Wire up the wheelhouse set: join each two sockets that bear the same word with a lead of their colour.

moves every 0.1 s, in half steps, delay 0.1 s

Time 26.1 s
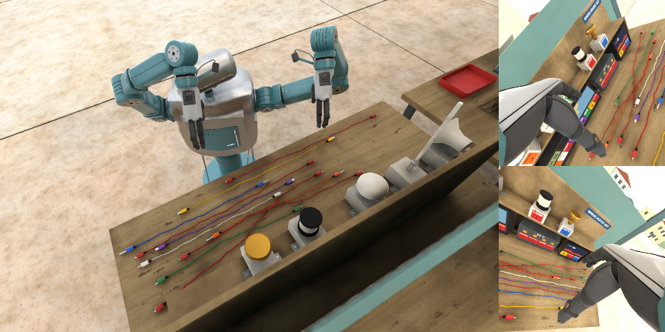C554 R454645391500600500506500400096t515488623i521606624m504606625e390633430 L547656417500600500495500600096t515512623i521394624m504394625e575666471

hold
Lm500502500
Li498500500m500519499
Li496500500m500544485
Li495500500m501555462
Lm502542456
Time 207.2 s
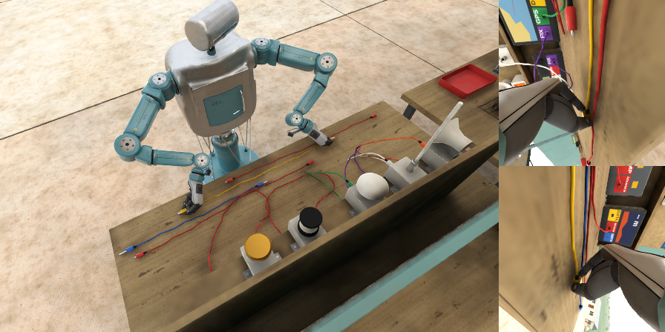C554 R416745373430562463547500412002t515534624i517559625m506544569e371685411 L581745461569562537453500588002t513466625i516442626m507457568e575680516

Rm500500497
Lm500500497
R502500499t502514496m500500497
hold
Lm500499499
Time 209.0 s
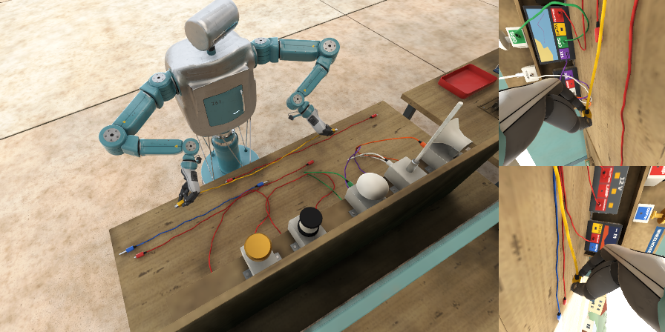C554 R418726374441562447567500426003t515534624i517559625m506545563e359675416 L579726460578562513484500599002t513466625i516442626m507455563e579670535

R504464505500474500500 L495468497500536500500
R504464505500474500500t503514495 L497468497500536500500
R505464503500472500500 L495468497500536500500
R506464500500472500500 L496468499500536500500
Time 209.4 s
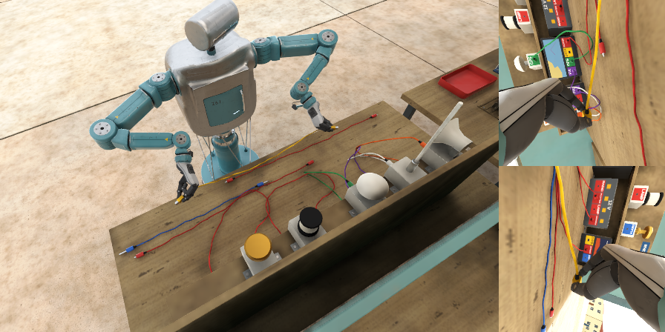C554 R419718375453562437580500440003t516534624i517559625m506545563e350672421 L578719459579561492510500599002t513466625i516442626m507455563e578669549

R506464500500474500500 L496466499500536500500
R506464500500474500500 L496466501501536502500
R506464500500474500500 L494468502501536502500
R504464501500474500500 L493468504500536500500
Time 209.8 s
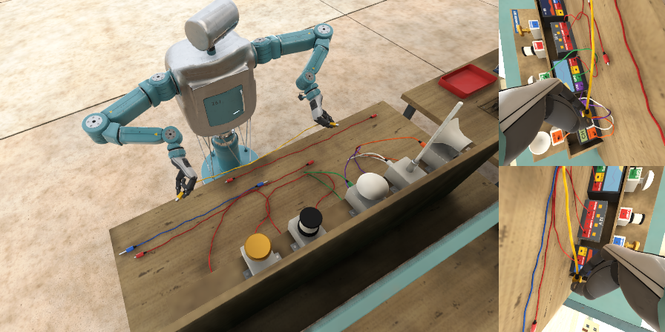C554 R421710375466561429590500457002t517535624i517559625m506545563e343669427 L576712458573562472536500593002t513466625i516442626m507455563e575669562

R503464503500472500500 L492468507500536500500
R504464505500472500500 L492466509500536500500
R502464508500474500500 L492466507500536500500
R500466508502474499500 L495468504500536500500e488508522
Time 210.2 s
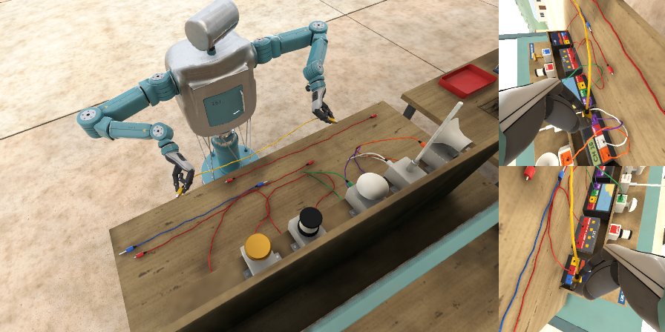C554 R423703375481561423597500476002t517535624i517559625m506545563e338668433 L574705459563562453559500581002t513466625i516442626m507455563e571671571

R500466506502474499500 L494470502500534500500e493508512
R501472504500478500500 L496474501500528500500
R501478504498486499500 L496482501500520500500
R501488502500492500500 L498490501500512500500
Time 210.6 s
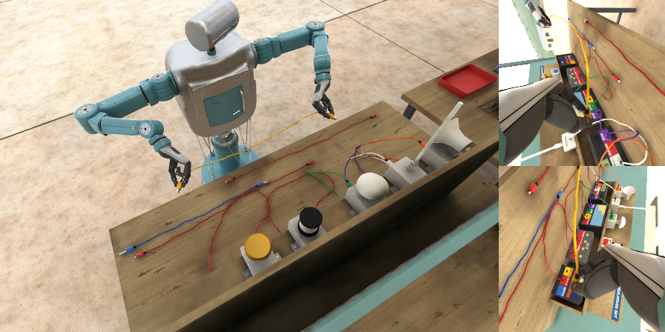C554 R423696377494562421600500493002t517535624i517559625m506545563e334668438 L573699459552562441575500566002t513466625i516442626m507455563e570672573

R500496500500496500500 L498496501500506500500
R500500500
L500500500
hold
